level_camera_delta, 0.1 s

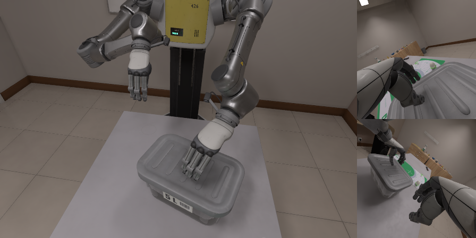R -110 398 625, -1 99 -13, -6 -13 -99, 36, tips 14 25 134, 25 77 135, 6 77 136, -11 78 132. L 55 462 361, -26 95 -18, 53 29 80, 40, tips 14 -20 135, 25 -77 135, 7 -77 135, -11 -77 131. Camera 652, 2 63 78, 100 -3 0

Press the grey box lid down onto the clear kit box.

R500501499500500500501t500500500 L464501519500500500497t500497500i500499500m500500500
